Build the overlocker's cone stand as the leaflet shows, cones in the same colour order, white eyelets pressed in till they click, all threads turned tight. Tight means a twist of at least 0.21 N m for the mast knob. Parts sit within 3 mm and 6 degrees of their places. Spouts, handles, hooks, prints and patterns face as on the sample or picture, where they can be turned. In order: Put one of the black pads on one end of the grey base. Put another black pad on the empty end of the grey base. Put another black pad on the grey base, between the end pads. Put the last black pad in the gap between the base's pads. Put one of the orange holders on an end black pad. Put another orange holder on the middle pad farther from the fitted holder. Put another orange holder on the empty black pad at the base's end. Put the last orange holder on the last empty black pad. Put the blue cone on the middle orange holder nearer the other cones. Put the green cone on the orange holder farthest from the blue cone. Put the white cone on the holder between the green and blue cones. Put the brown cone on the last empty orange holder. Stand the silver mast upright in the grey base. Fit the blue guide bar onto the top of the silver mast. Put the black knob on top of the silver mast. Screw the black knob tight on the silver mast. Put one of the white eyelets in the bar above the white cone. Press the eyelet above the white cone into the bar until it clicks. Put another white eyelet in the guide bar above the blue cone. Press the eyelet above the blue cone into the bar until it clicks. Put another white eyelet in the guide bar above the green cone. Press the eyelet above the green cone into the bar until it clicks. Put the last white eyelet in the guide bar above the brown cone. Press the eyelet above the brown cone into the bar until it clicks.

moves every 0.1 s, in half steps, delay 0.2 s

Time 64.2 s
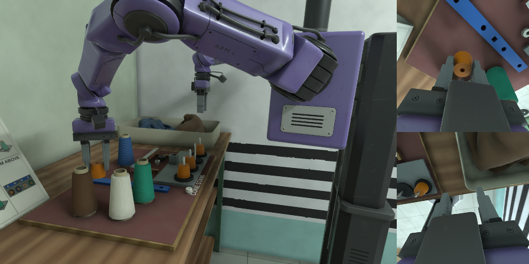C514 R506541517500600500522500598050e582473549 L435563402499600500596501529035e483476340

L604478599e495466555
L602478598e496468561
L602478598e497466569
L604478596e501466574
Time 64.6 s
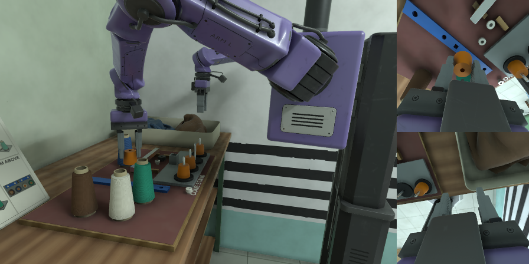C514 R506541517500600500522500598050e582473549 L453559418499600500596501530035e482470347

L602478598e505466582
L602478598e509468587
L602480595e513472593
L601478596e517474593
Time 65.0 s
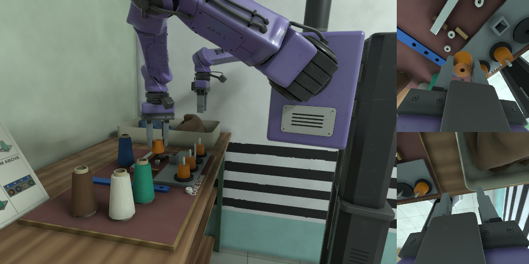C514 R506541517500600500522500598050e582473549 L470556434500600500596500530035e482464360

L601482596e520478596
L597486591e523484595
L581498575e521492581
L559508555e516500563
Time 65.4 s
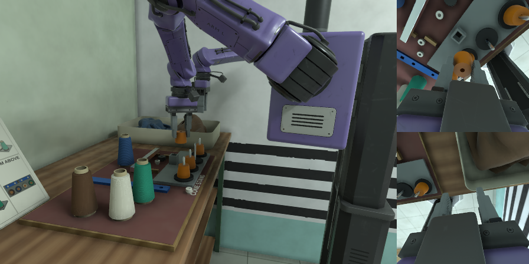C514 R506541517500600500522500598050e582473549 L489552452500600500596500530035e485459376

L534510532e509504536
hold
hold
hold
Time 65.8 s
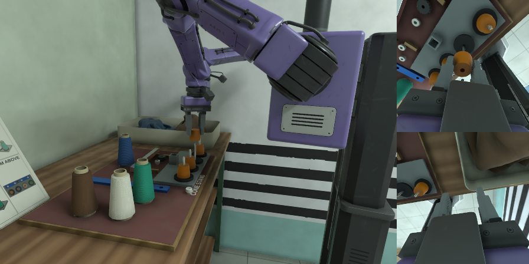C514 R506541517500600500522500598050e582473549 L499553461500600500596500529035e488458388

hold
hold
L500508500
L500518500
L500526500
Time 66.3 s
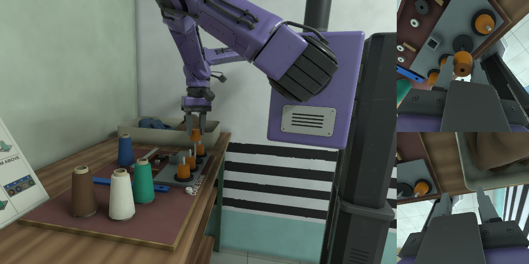C514 R506541517500600500522500598050e582473549 L499553461500600500596500529035e488458388

L500530500
L500538500
L500548500
L500562500e489532522
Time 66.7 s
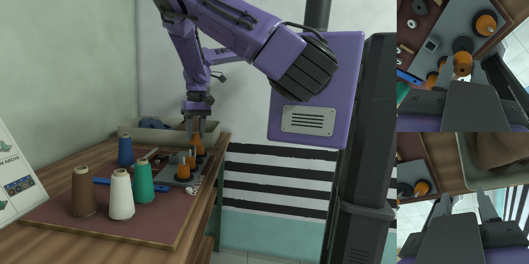C514 R506541517500600500522500598050e582473549 L499557462500600500596500529035e488460389

L501568498e488538523
L501560498
L500544500
L500526500
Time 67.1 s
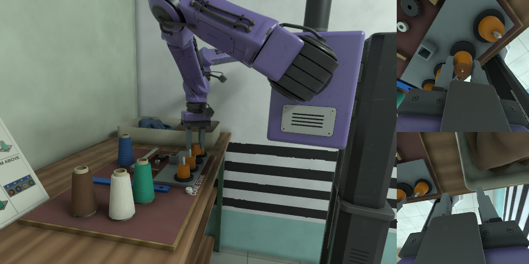C514 R506541517500600500522500598050e582473549 L499567462500600500596500529035e487464393

hold
hold
hold
L501500498500500500510
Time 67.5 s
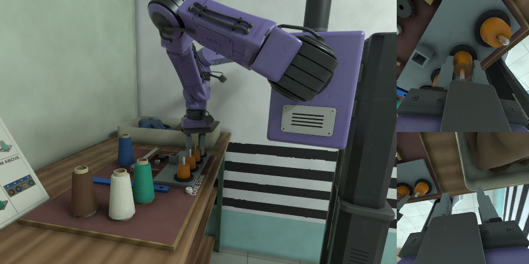C514 R506541517500600500522500598050e582473549 L499571462500600500596500529035e486467395

hold
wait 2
L500496500
L500478500
L497456500
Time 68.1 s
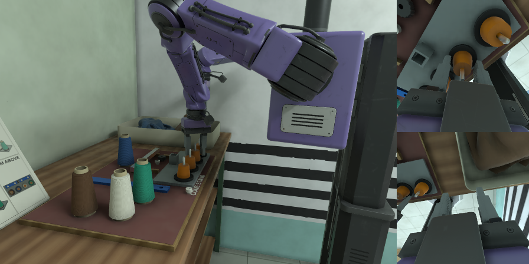C514 R506541517500600500522500598050e582473549 L499572461500600500596500529045e486467395

L493422500e506466470
L481398499500500500515e507460459
L453392496e503466451
L425406495e498480452
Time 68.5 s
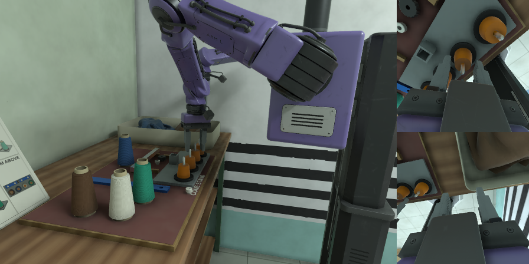C514 R506541517500600500522500598050e582473549 L499566462500600500596500529045e487464393

L396436495e486502461
L377466493e481520472
L367488491e476534483
L364498491
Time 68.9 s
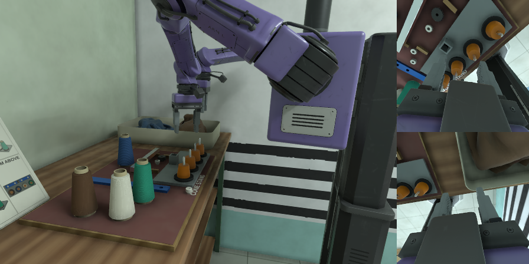C514 R506541517500600500522500598050e582473549 L489549461500600501596500529060e486460384

L362502490
L364502491
L367504491e482548514
L371502492e485550521
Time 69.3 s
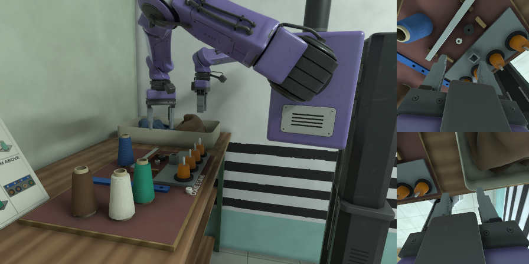C514 R506541517500600500522500598050e582473549 L466548460501600500596499529060e483465382

L393504492e488546523
L417502495e494534523
L454500499
hold
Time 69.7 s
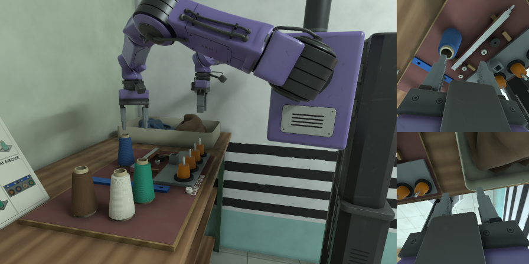C514 R506541517500600500522500598050e582473549 L445548458501600500596499530060e480473385

L494500501
hold
hold
L500500500
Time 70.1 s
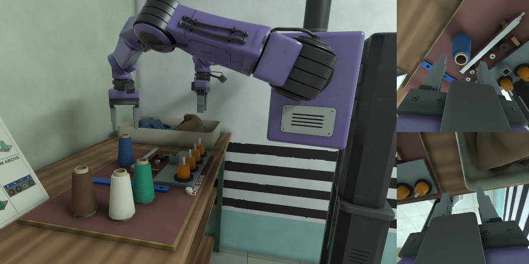C514 R506541517500600500522500598050e582473549 L439548458500600500596500529060e480476387

L500508500
L500520497
L498542496
L496560495
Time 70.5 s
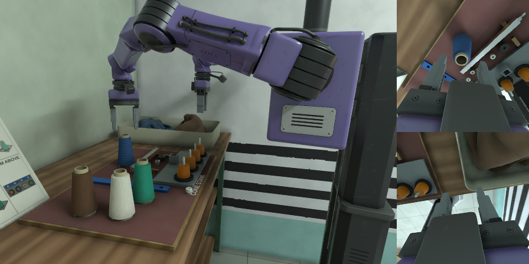C514 R506541517500600500522500598050e582473549 L439549458500600500596500530060e480476387

L498564496
L500556497
L501538498
L500522500
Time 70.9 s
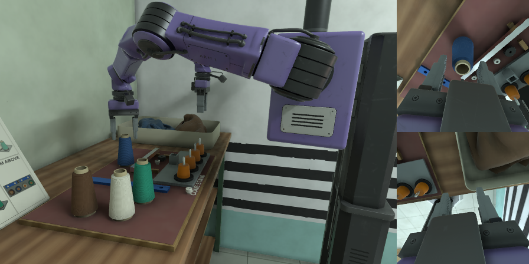C514 R506541517500600500522500598050e582473549 L438558457500600500596500530060e479479388

L500510500
hold
hold
L500500500500500500477
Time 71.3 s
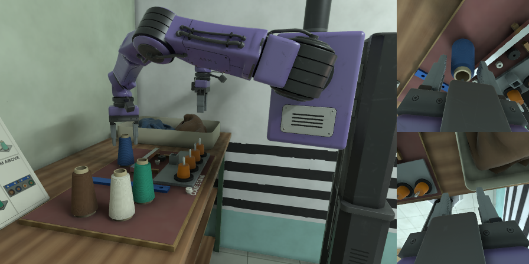C514 R506541517500600500522500598050e582473549 L438562457500600500596500529060e479482388

hold
hold
hold
L501496498
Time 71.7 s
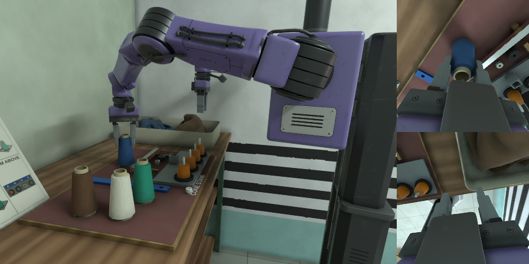C514 R506541517500600500522500598050e582473549 L438562458500600500596500529043e479482388

L503478500
L510456497e499480487
L536434491
L566424483
L596426475
L617438470e519426440
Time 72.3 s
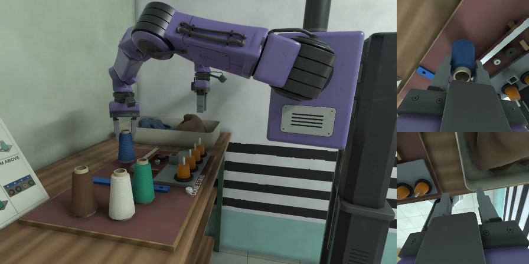C514 R506541517500600500522500598050e582473549 L439558457500600500596500530043e479479386

L628452468e520434441
L632460466e524440446
L632468466e526444453
L635472466e529448459
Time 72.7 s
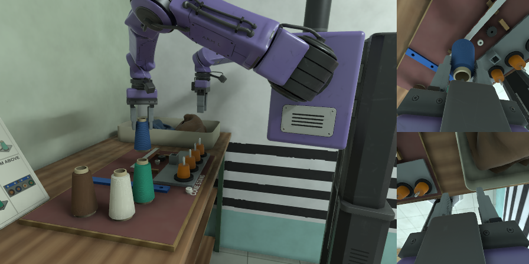C514 R506541517500600500522500598050e582473549 L457546453499600501596501530043e481466376

L635476466e529452466
L629478467e530454472
L609484472e526464481
L581488479
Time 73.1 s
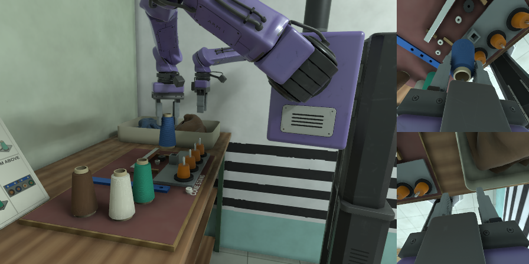C514 R506541517500600500522500598050e582473549 L479541447499600501596501529043e486457369

L548494488
hold
hold
hold
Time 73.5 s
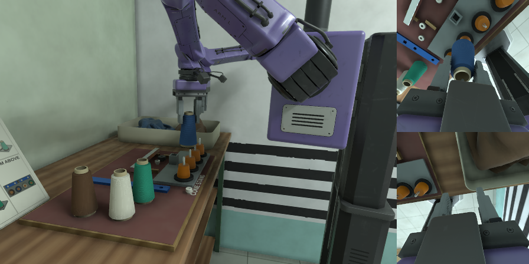C514 R506541517500600500522500598050e582473549 L494539443500600500596500529043e490451366

hold
L503516500
L503534500
L503556500
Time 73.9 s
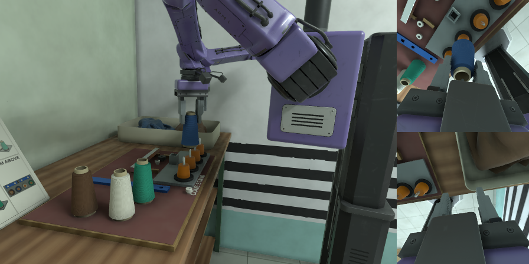C514 R506541517500600500522500598050e582473549 L495539443500600500596500529043e490451366

L500566500
L500570500e481530523
L501568498e481530523
L501554498e483526517
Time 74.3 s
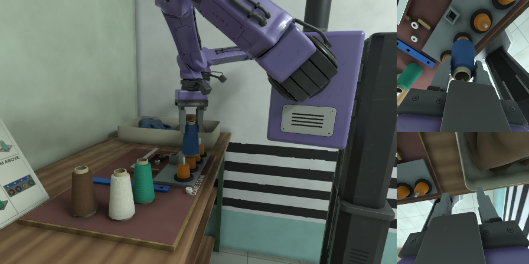C514 R506541517500600500522500598050e582473549 L495548443500600500596500529043e488453369

L501540498
hold
hold
hold
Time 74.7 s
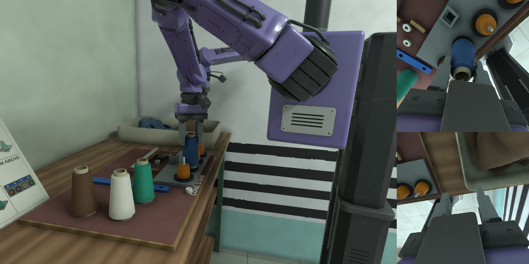C514 R506541517500600500522500598050e582473549 L495557443500600500596500529043e485458372

L500500500
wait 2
R506488516 L500500500500500500510
R513472534 L500498500
R522452562 L500480500
R530440578e561514511 L500454497
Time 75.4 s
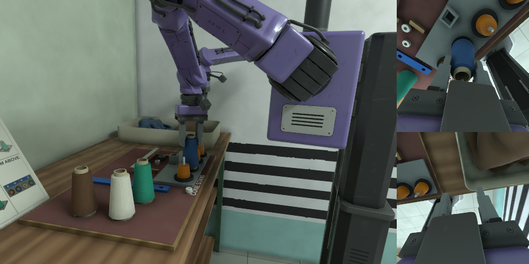C514 R506541518500600500522500598050e583473549 L495557443500600500596500529050e485458372

R530442578 L492422487
R525452562 L482404470500500500507
R515470538 L462418439e520482406
L446450410e514506387
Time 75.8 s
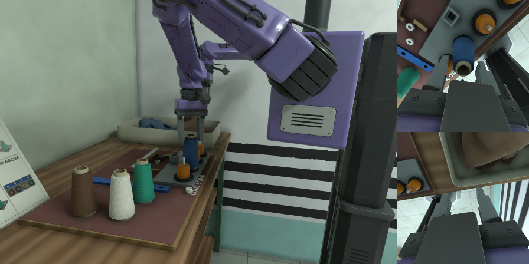C514 R509533527500600500522500598050e591475550 L495553443500600500596500529053e487456369

L434488389e508528378
L430512381e510540379
L430524381e514548384
L430530381e517558390
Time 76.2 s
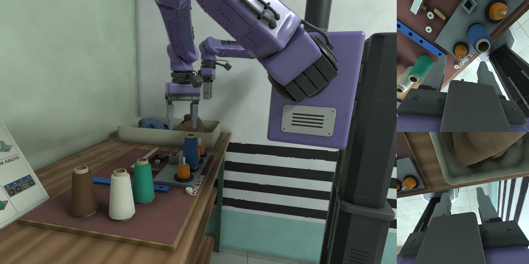C514 R512528534500600500522500598050e594475551 L489541433500600501596500529060e490455352

L429530383
L431530387
L442526405
L457520425
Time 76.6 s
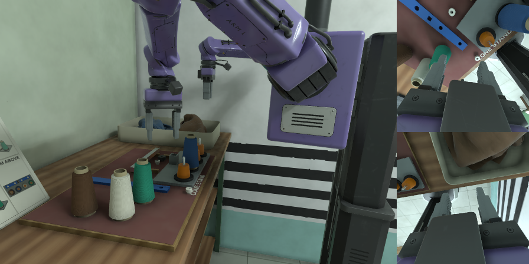C514 R512528534500600500522500598050e594475551 L475545411500600501596500529060e492464333

L475512455
hold
hold
hold
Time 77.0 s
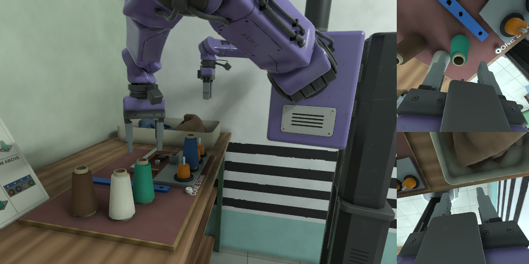C514 R512528533500600500522500598050e594475551 L467548398500600501596500529060e496471322

hold
L498516499
L498532496
L498554496e488522504
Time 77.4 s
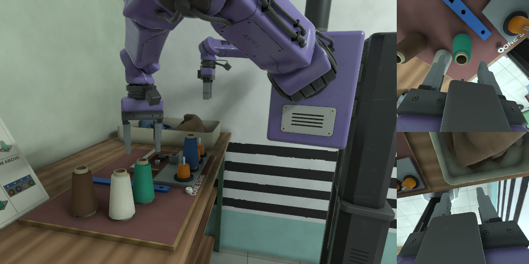C514 R512529534500600500522500598050e594475551 L466548397500600500596500529060e497471322

L498564496e485526504
L500562497
L500548497
L501530498
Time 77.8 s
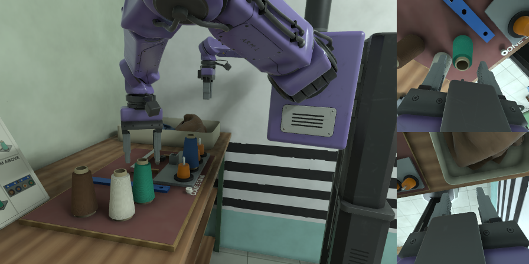C514 R512529533500600500522500598050e594475551 L466555397500600500596500530060e495473322

L500516500
hold
hold
hold
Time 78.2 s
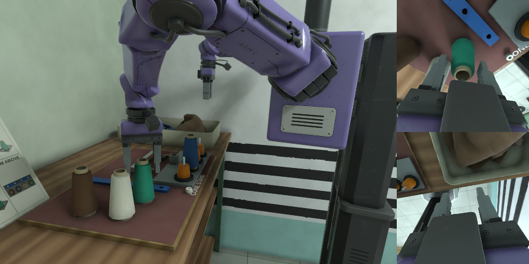C514 R512528533500600500522500598050e594475551 L466562396500600500596500530060e493475323

L500498500500500500477
hold
hold
L500500500
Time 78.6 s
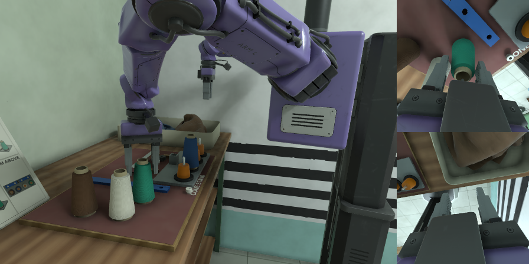C514 R512528533500600500522500598050e594475551 L466562396500600500596500530043e493475323

L500496500
L499480504
L496462512
L487450542
L477448577
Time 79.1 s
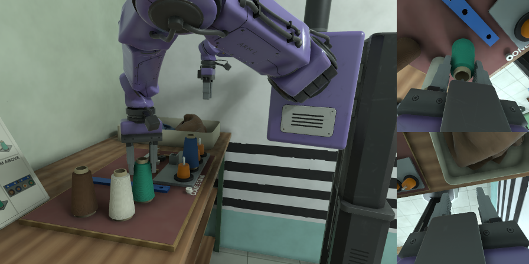C514 R512528533500600500522500598050e594475551 L466561396500600500596500530043e493475323

L468456607e454454602
L466464623e452464616
L469472630e457476619
L476476630e465482622
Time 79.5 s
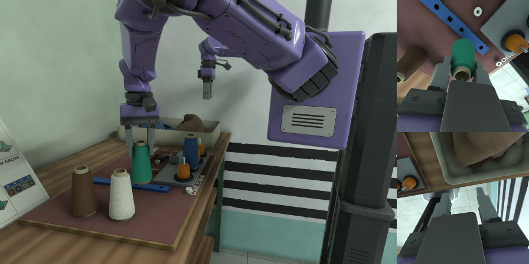C514 R512528533500600500522500598050e594475551 L462553409500600499596500530043e490468333

L493476630e474484619
L512476629e485486614
L534476628e494484609
L552478620e503484603
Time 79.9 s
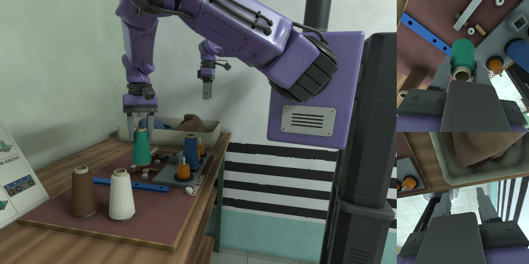C514 R512528533500600500522500598050e594475551 L459549428500600499596500529043e483464353

L569478613e510484596
L581478604e518482589
L590478598e523482585
L596480593e527482583
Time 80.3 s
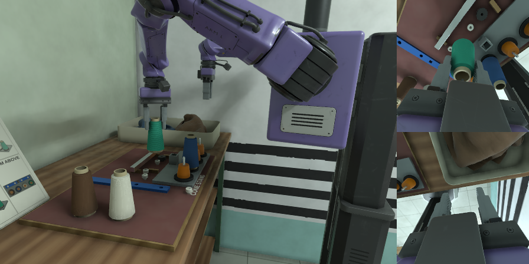C514 R512529534500600500522500598050e594475551 L466545448500600500596500529043e483462371

L601482586e530482578
L603482583e534484576
L604482579e538484574
L603482573e541488571
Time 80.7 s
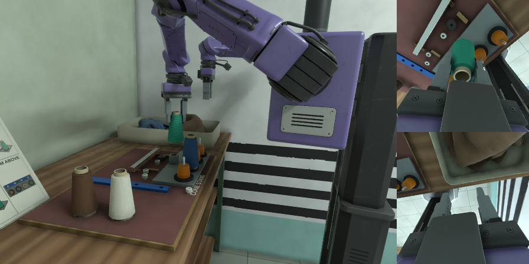C514 R512528534500600500522500598050e594475551 L484542466500600500596500529043e487459386

L587486560
L567490543
L537494524
hold
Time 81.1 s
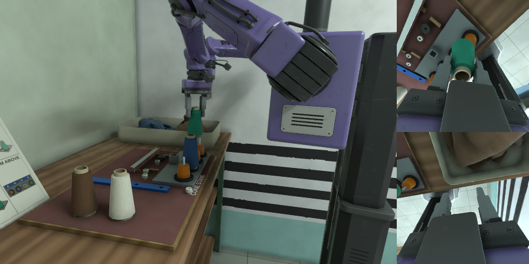C514 R512529534500600500522500598050e594475551 L500539478500600500596500529043e494456398

L503498502
hold
hold
hold
